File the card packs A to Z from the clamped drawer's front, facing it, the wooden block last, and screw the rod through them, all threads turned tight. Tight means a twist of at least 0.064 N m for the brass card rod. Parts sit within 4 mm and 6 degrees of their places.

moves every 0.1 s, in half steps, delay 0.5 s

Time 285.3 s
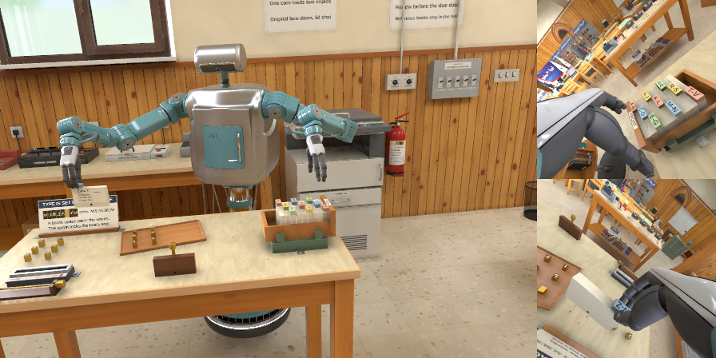C517 R322604592508600501508500400012t516532624i520560625m503559625e336580679 L538605587500600500481500598096t515512623i521394624m504394625e579582664

hold
B500500502
B500498506
B499496513
B499493521
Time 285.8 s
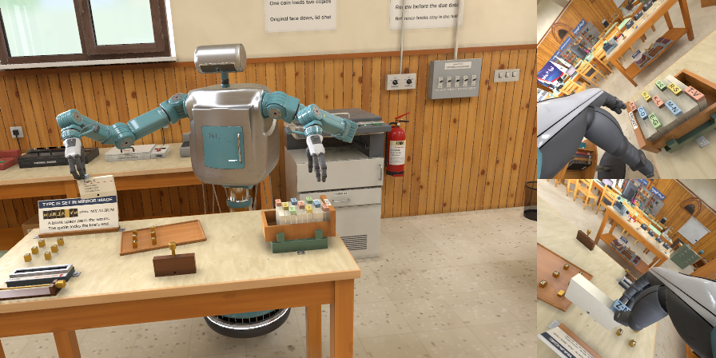C517 R326599596512599502517500402013t515532624i520559625m503559625e335579680 L538605587500600500481500598096t515512623i521394624m504394625e579582664

B499491528
B498489534
B498487540
R499498502 B498485546
B498483552
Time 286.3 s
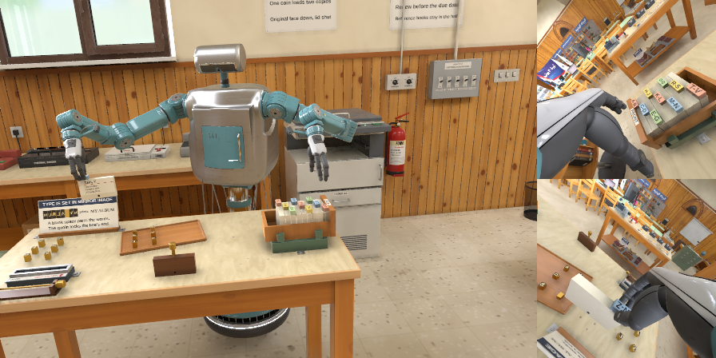C517 R328599592512599502521500402013t515532624i520559625m503559625e335579676 L541605591500600500477500597096t515512623i521394624m504394625e579582670

B498481557
B498480562
B497478567
B497477571
B498476574
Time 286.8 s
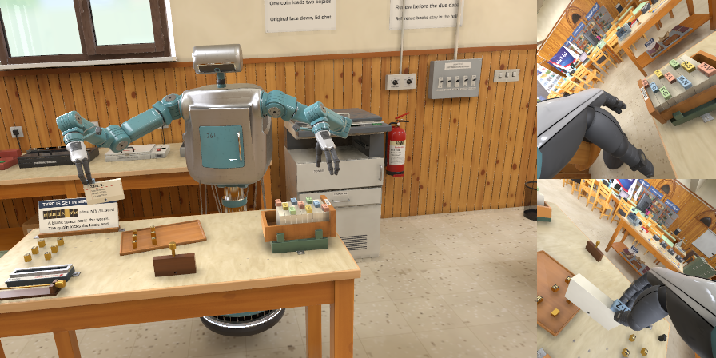C517 R340599578511599504534500406013t515532624i520559625m503559625e334579664 L551605607500600500463500593096t515512623i521394624m504394625e577582687

B498475577
B498474580
B497473582
B497473582
B497473583
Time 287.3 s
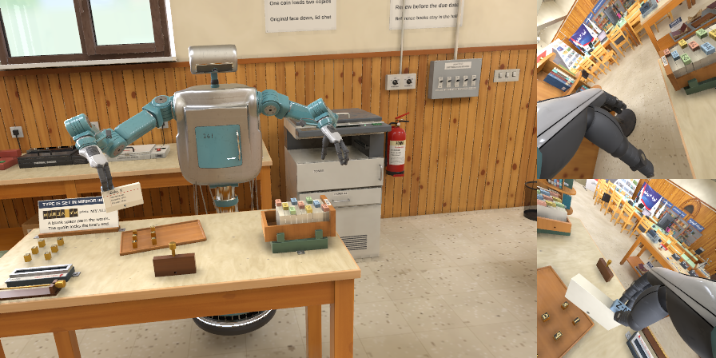C517 R366599558510599507557500418013t515532624i520559625m503559625e338579640 L562605639500600499441501581096t515512623i521394624m504394625e568582722

B498473583
B498473582
B498473581
B497474580
B497475577
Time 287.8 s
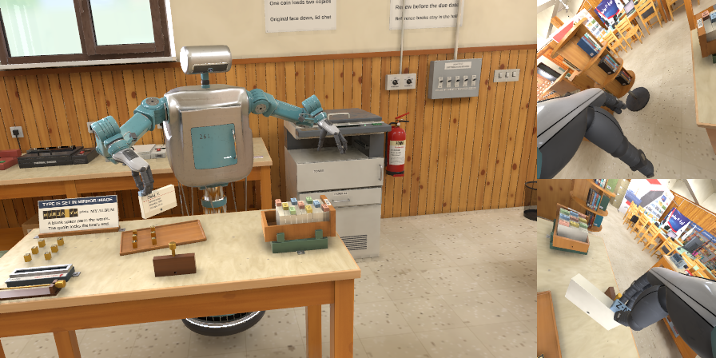C517 R403599542507599509579500439013t515532624i520559625m503559625e351579613 L565605679500600499419501559096t515512623i521394624m504394625e546582760

B498476574
B498477570
B498478566
B497480562
B497482558
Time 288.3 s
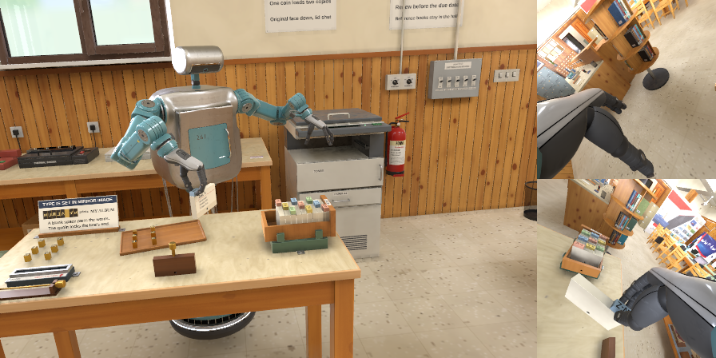C517 R447599539504599511595500469013t515532624i520559625m503559625e377579586 L554605723500600500404501528096t515512623i521394624m504394625e504582794

B498483552
B499485546
B499487540
B498489533
B498491527
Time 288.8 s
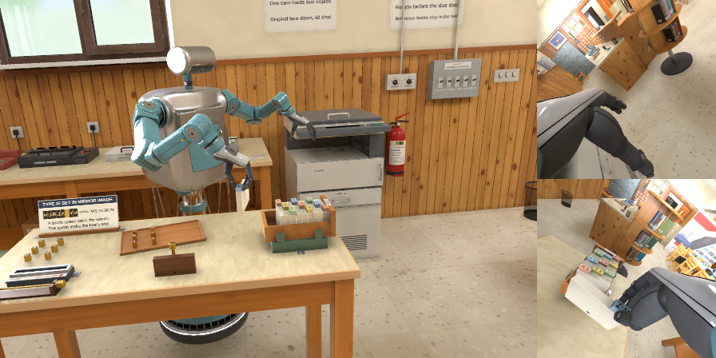C517 R479599546501599512600500494013t515532624i520559625m503559625e399579575 L536605751501600500400501504096t515512623i521394624m504394625e471582808

B499494520
Rt500519493m501494498 B500496513
B500498506
hold
hold
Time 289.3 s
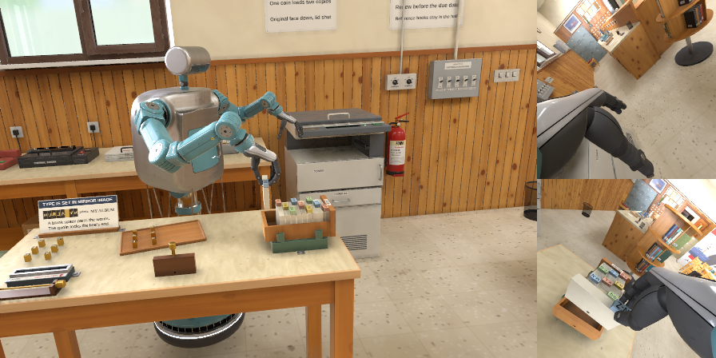C517 R496599554499599512600500509013t515532624i520559625m503559625e413579570 L523605765501600500401501489096t515512623i521394624m504394625e450582812

hold
hold
R502520501499502498500
R504542501495502497500
R504550501493502496500
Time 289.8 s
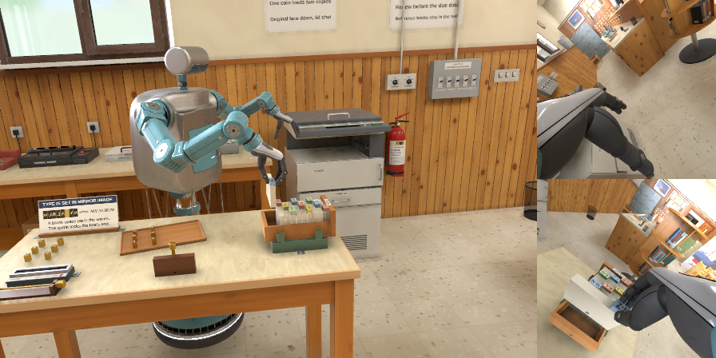C517 R499599555499599512599500511013t515532624i520559625m504560625e416579570 L521605767500600500401500487096t515512623i521394624m504394625e447582812

R504548501493502496500
R502550501
R500554500
R500558500
R502556501501500498500
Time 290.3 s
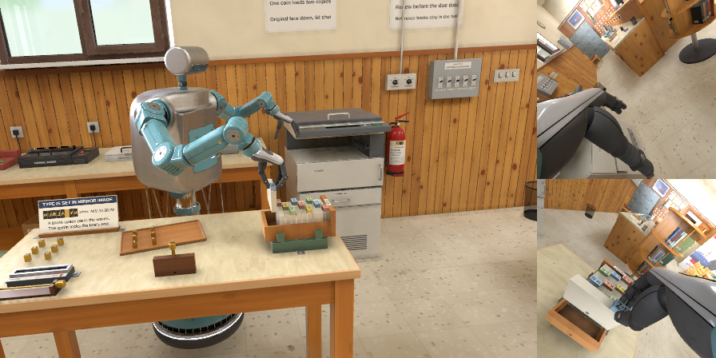C517 R500604555500600509599499510013t515532624i520559625m504560625e414582570 L521605767500600500401500487096t515512623i521394624m504394625e447582812

R501546502
R499534502
R504520501
R510510501
R510502501t502519494
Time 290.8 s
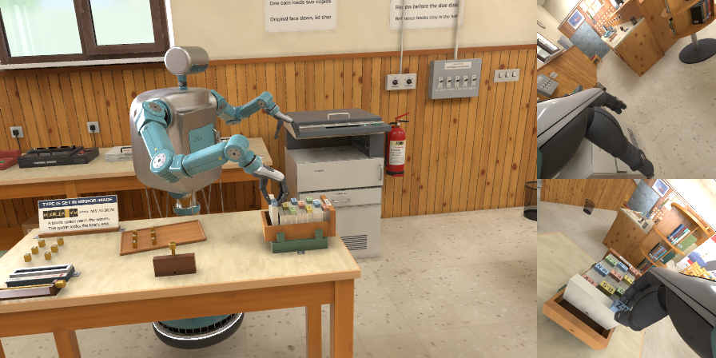C517 R500620555502600507600497509013t515532624i520559625m504560625e411590573 L521605767500600500401500487096t515512623i521394624m504394625e447582812

R504500501
hold
hold
hold
R500500500t501510497i500494498m500497499
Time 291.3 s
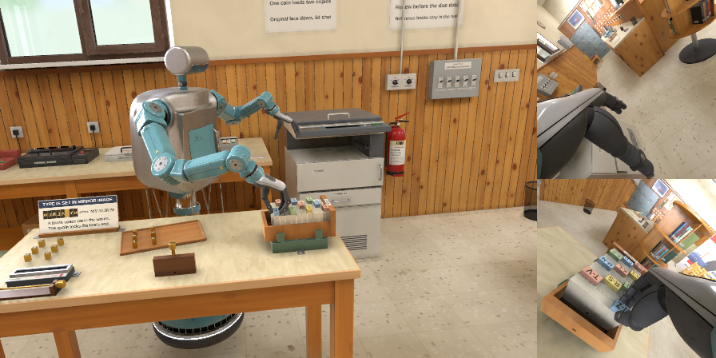C517 R501625556503600507600497509013t515532624i520559625m504560625e411591574 L521605767500600500401500487096t515512623i521394624m504394625e447582812

Rt500501500i500500501m500499500
Rt500499500i500501500m500501500
Rt500498500i500501500m500502500
Ri500502499m500502499
R499496498500502500500t500501500i500499500m500499500
R489472495499510502500t500496500i500505500m500505500
R474450489499518502500t500491500i500510500m500511500
R454452479499528502500t500489500i500513500m500513500
R439470471499536502500
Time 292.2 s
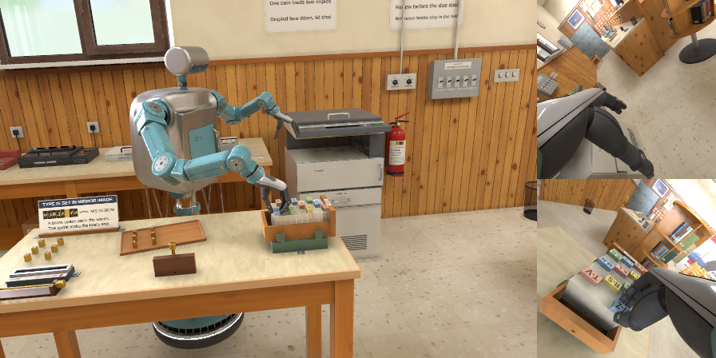C517 R502625556503600507600497509017t515530625i520561626m504561626e412591574 L521605767500600500401500487096t515512623i521394624m504394625e447582812

R430486467499538502500
R428496466499538502500
R426500468499538502500
R428500468499540502500
R428500466499540502500
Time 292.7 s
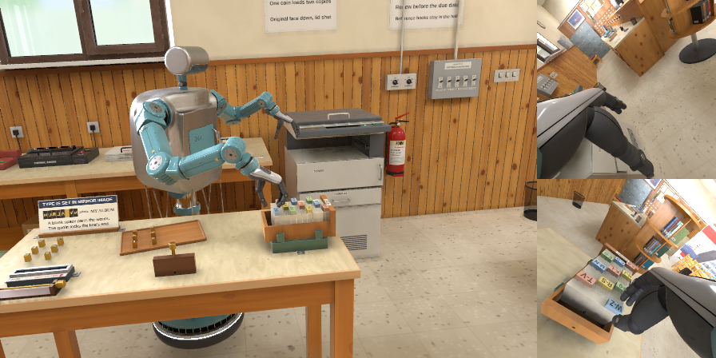C517 R496618553502600506600498497033t515522624i521570625m504571625e406590571 L521605767500600500401500487096t515512623i521394624m504394625e447582812

R428500466499538502500
R426500466499538502500
R426500466499538502500
R428498466499540504500
R428498466499540504500
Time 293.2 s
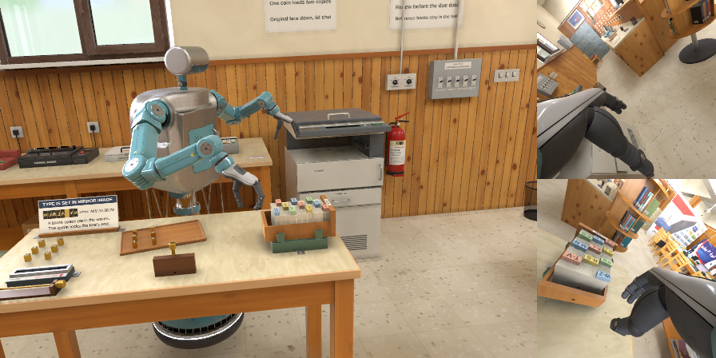C517 R478616545503600504593499462042t515519624i521575625m504575626e387591568 L521605767500600500401500487096t515512623i521394624m504394625e447582812

R428500466499538502500
R426502466499538502500
R426500468499538502500
R428500468499538504500
R428502466499540504500
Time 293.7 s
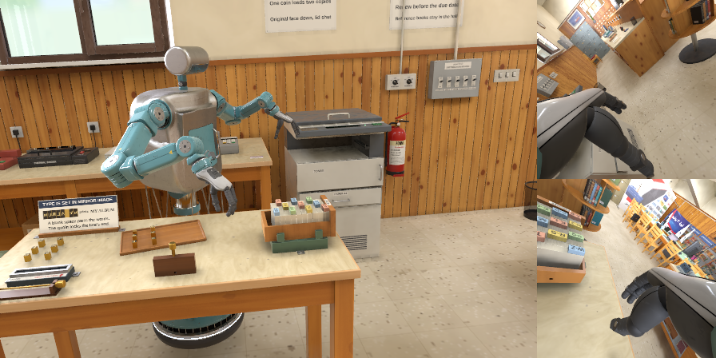C517 R459616536503600502574500432042t515519624i521575625m504575626e371588567 L521605767500600500401500487096t515512623i521394624m504394625e447582812

R428504466499540504500
R432516469499538502500
R439530471499538502500
R456546480499530504500
R476552488499520504500
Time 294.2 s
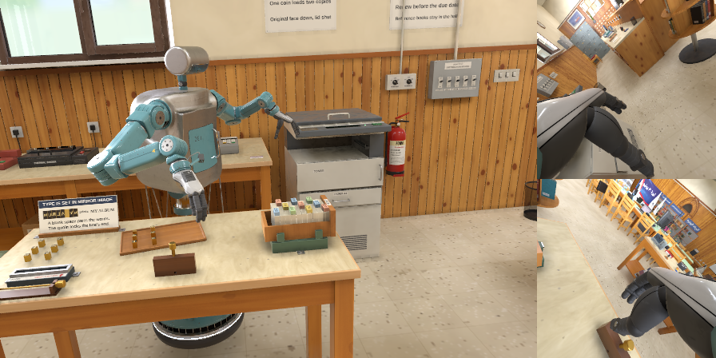C517 R439616527502600501546500411042t515519624i521575625m504575626e359586569 L521605767500600500401500487096t515512623i521394624m504394625e447582812

R491536495499510502500
R498514499500504500500
hold
hold
hold
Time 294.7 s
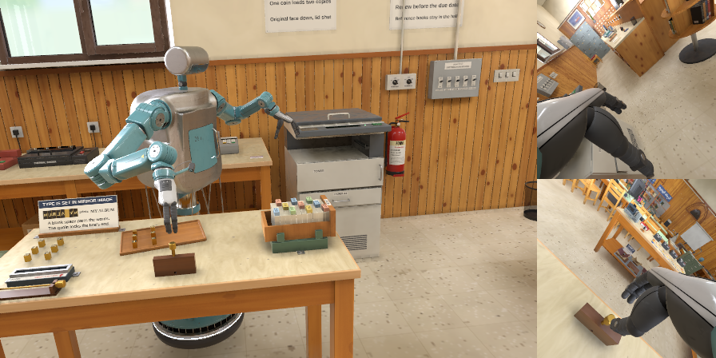C517 R423621520500600500514500401042t515519624i521575625m504575626e355591574 L521605767500600500401500487096t515512623i521394624m504394625e447582812

R500520500t500502500i501498500m500498500e495500503
R498540499498500499500t501506499i500497499m500498499
R498544499t500504500i500498500m500497500
R500536500t500502500i500499500m500499500
R500520500t500505500i500497500m500498500
Rt500499500i501500500m500499500
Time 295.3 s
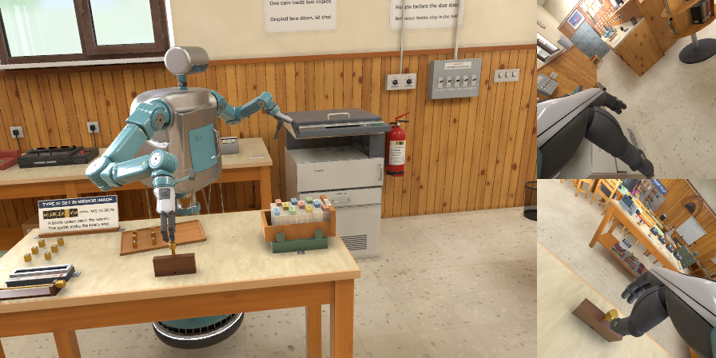C517 R422626519500600500510500400042t515519624i521575625m504575626e355593575 L521605767500600500401500487096t515512623i521394624m504394625e447582812

Rt500504499i500497499m500498499
R500500500t500501500i500499500m500498500
Rt500504500i500496500m500495500
hold
Rt500503500i500496500m500495500
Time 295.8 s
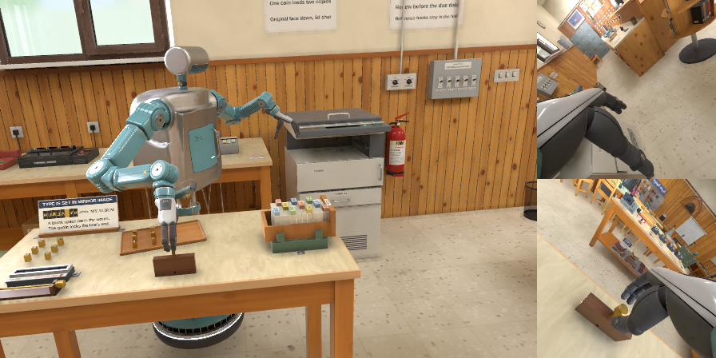C517 R422635519500600499510499400034t515523624i521572625m504573625e354595577 L521605767500600500401500487096t515512623i521394624m504394625e447581812

Rt500503500i500496500m500495500
Rt500503500i500496500m500495500
Rt500503500i500496500m500495500
Rt500503500i500496500m500495500
Rt500503500i500496500m500495500
Rt500499500i500496500m500495500
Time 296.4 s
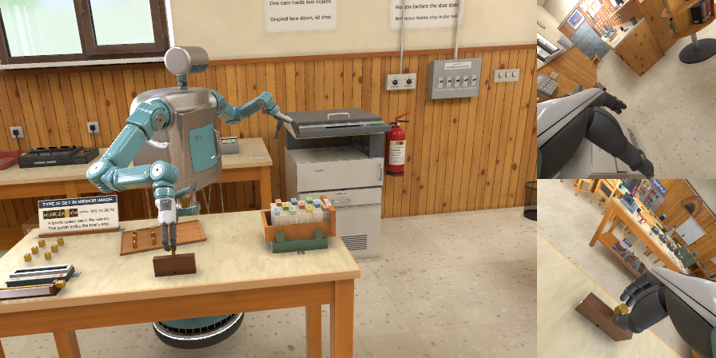C517 R422635519500600499510499400025t515527624i521567625m504567625e354595577 L521605767500600500401500487096t515512623i521394624m504394625e447581812

Ri500496500m500500499
Ri500496500m500501499
Ri500495500
Rt500505499i500499499m500498500
Rt500509498i500498498m500496499
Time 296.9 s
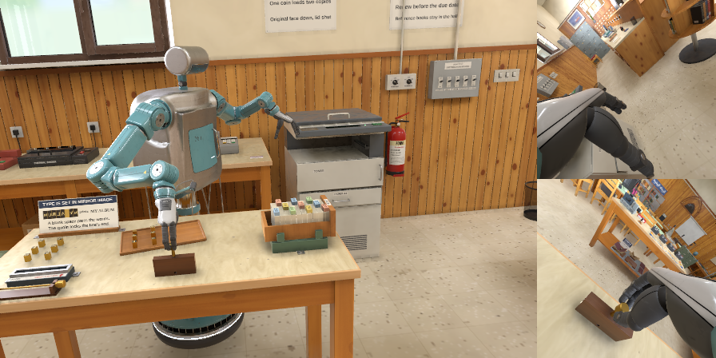C517 R422635519500600499510499400015t515530624i521561625m504560626e354595577 L521605767500600500401500487096t515512623i521394624m504394625e447581812

Rt500508499i500499499m500497500
Ri499497499
Rt501507498i499496499m500497499
Rt501507498i499495498m500496498
hold
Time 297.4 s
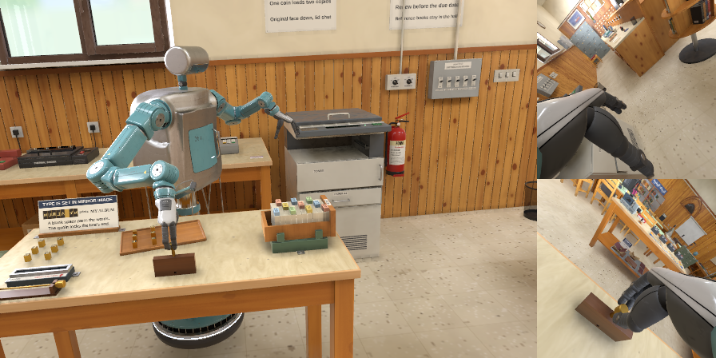C517 R422635519500600499510499400015t515528624i521557626m504560625e354595577 L521605767500600500401500487096t515512623i521394624m504394625e447581812

hold
R500468500m501497499
R500436500
R502408501t500508498
R503402503
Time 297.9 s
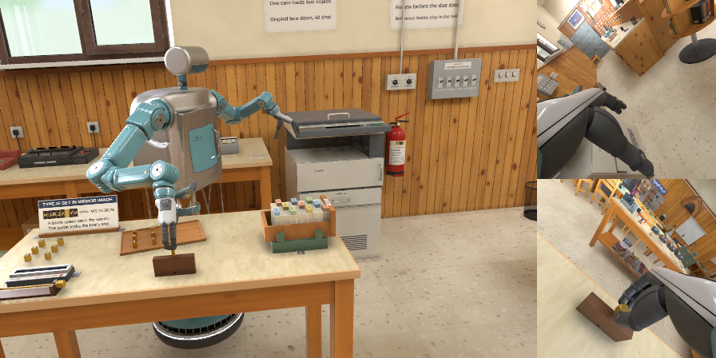C517 R422635519500600499510499400013t515531624i521558625m504558625e354595577 L521605767500600500401500487096t515512623i521394624m504394625e447581812

R514406510500490500500t500509498i500495499m500496499
R526422517500480500500t500510497i500494498m500496498e509460473
R541446525502470501500t500511497i500493498m500495498
R553466533502464501500
R558484538500462500500
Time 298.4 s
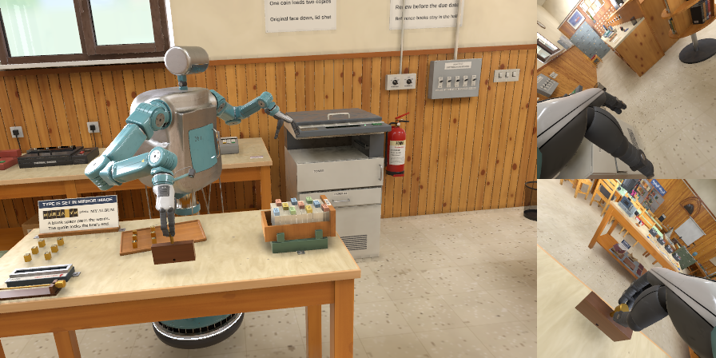C517 R422621519500600499510499400013t516531624i521558625m504558625e354592575 L521605767500600500401500487096t515512623i521394624m504394625e447581812

R560494539500462500500t501511497
R562500539500462500500
R562500539501462498500
R562500539501464498500
R562498539501464498500
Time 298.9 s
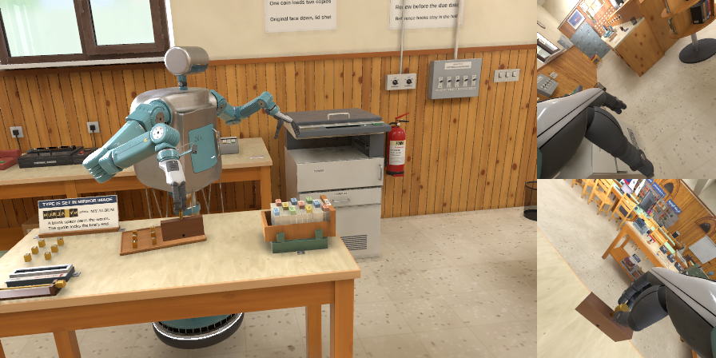C517 R431606525500600500532500405012t515531624i521558625m504558625e357583569 L521605767500600500401500487096t515512623i521394624m504394625e447582812

R562498539500462500500
R562498539500462500500
R562500539501462498500
R562500539502462499500
R560500539500462500500
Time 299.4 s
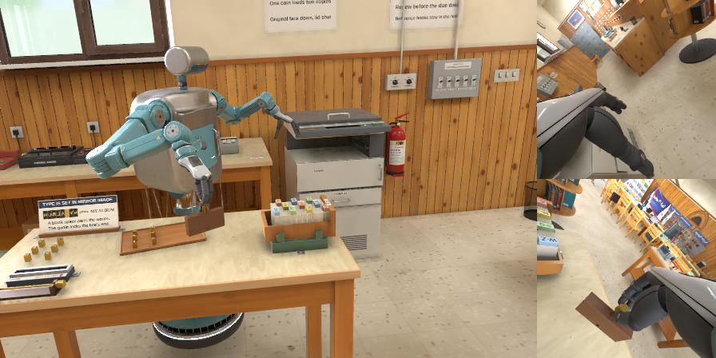C517 R449606536500600499564500423012t515531624i521558625m504558625e363579565 L521605767500600500401500487096t515512623i521394624m504394625e447582812

R560498539500464500500
R560500539501464498500
R562500539501462498500
R563498537500462500500
R562498539500462500500
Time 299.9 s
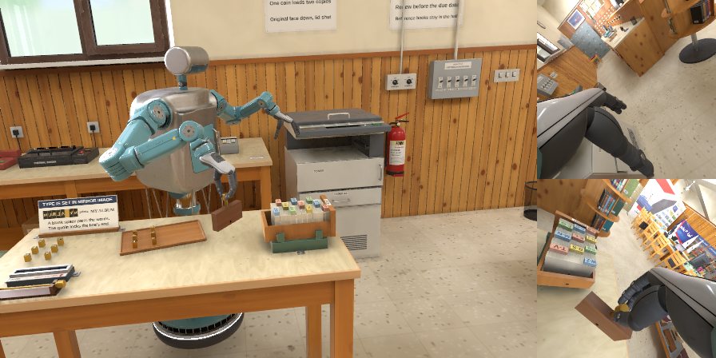C517 R464606545500600500585500447012t515531624i521558625m504558625e373581564 L521605767500600500401500487096t515512623i521394624m504394625e447582812

R560498539500464500500
R560500539501464498500
R557500536501466498500
R549500532500470500500
R530498520500482500500
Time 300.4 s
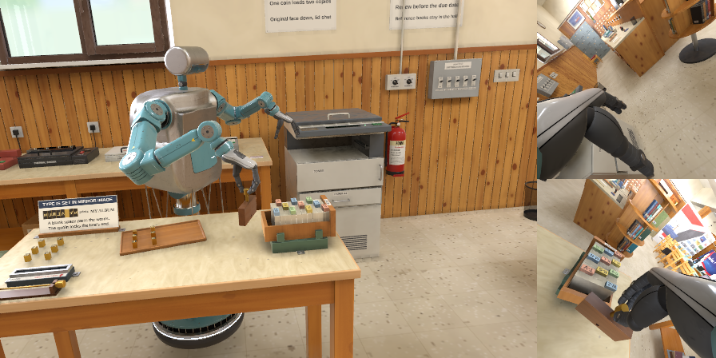C517 R480606556500600500598500479012t515531624i521558625m504558625e388586565 L521605767500600500401500487096t515512623i521394624m504394625e447582812

hold
hold
hold
R500500500500500500500
R502502501
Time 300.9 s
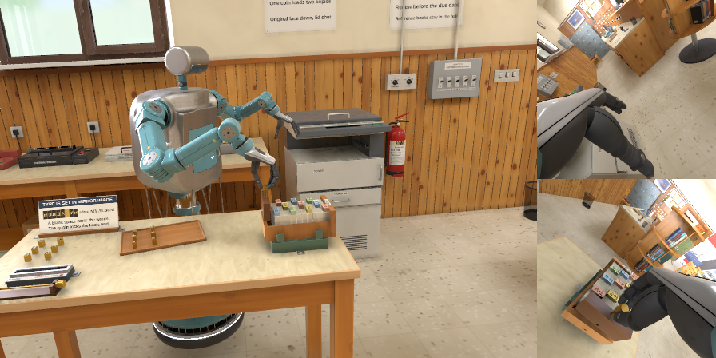C517 R494606565500600500600500508012t515531624i521558625m504558625e404586568 L521605767500600500401500487096t515512623i521394624m504394625e447582812

R503508503501498498500
R503516503499496496500
R501524502
R502530501
R500536500
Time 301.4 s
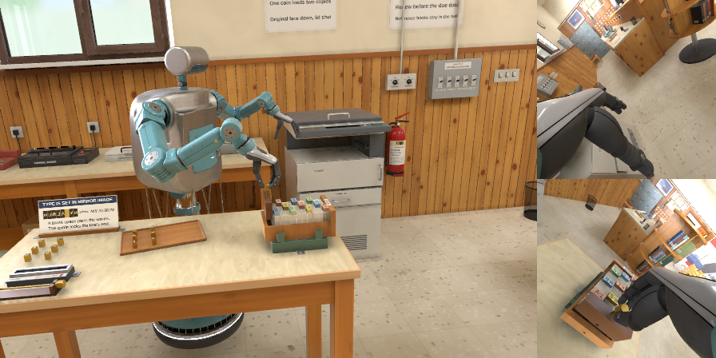C517 R495606565500600500600500510012t515531624i521558625m504558625e406586569 L521605767500600500401500487096t515512623i521394624m504394625e447582812

R500538500
R500540500
R500538500
R500534500i499494498m500494497
R500522500
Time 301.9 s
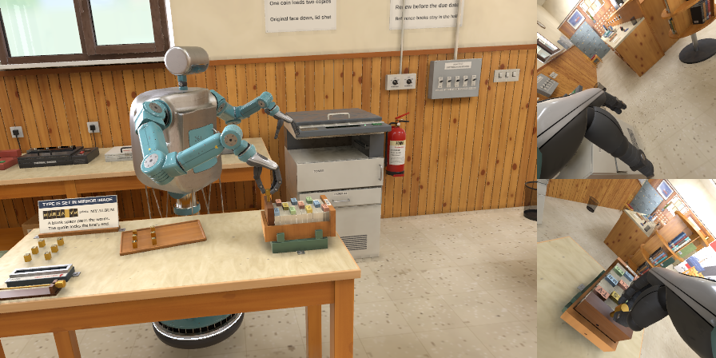C517 R495613566502600500599498511012t515531624i521558625m504558625e404589570 L521605767500600500401500487096t515512623i521394624m504394625e447582812

R500510500
hold
hold
R500500500t501508498i500496499m501496499
Rt500503499i500498499m500499499
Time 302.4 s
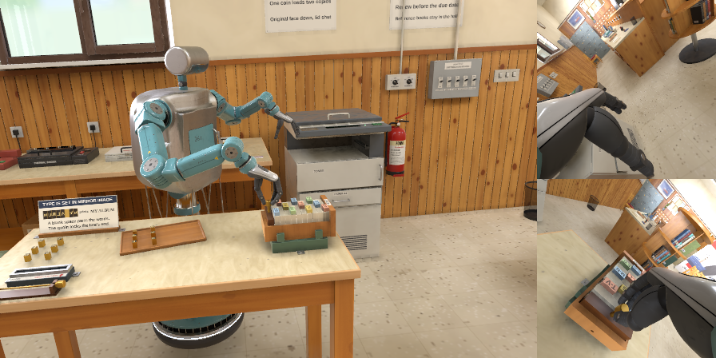C517 R495622565502600500599498511012t515531624i521558625m504558625e403592571 L521605767500600500401500487096t515512623i521394624m504394625e447582812

Rt500499500i500501500m500501500
Rt500499500i500501500m500501500
Rt500498500i500502500m500502500
R499496498500502500500t500498500i500503500m500503500
R496474491502510501500t500494500i500508500m500508500
R491454479502518501500t500498500i500504500m500504500
R485454463499528502500t500498500i500504500m500505500
R478468451499536502500t500501500i500502500
R474482441500540500500
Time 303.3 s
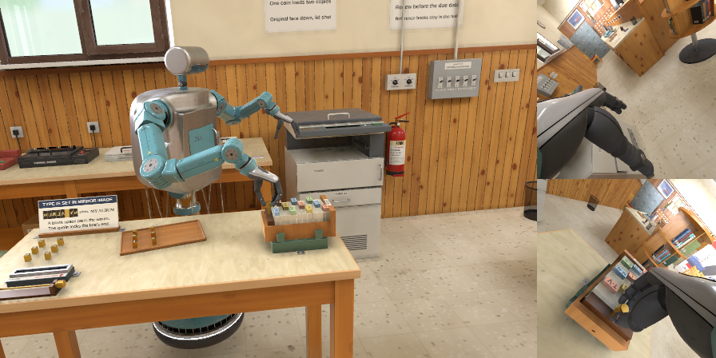C517 R495622565502600500599498511017t515528624i521561625m504560625e402593571 L521605767500600500401500487096t515512623i521394624m504394625e447582812

R473494439500540500500
R473498439500538500500m501500500
R473500439499538502500
R473500439499538502500
R473500437499540502500
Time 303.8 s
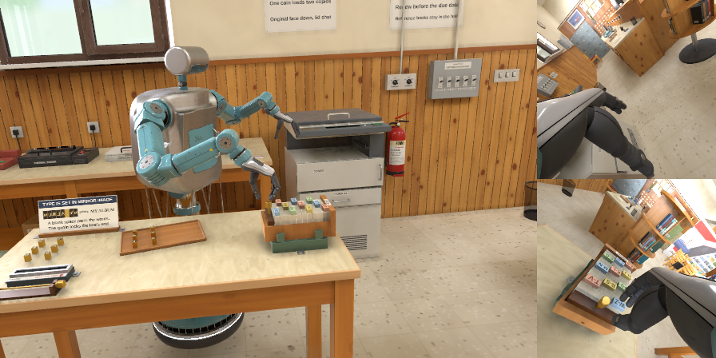C517 R492613557501600500599499488026t515526624i521567625m503567625e401589569 L521605767500600500401500487096t515512623i521394624m504394625e447582812

R471500436500540500500
R473502439500538500500
R473508439499538502500
R474514441499538502500
R478530451500540500500
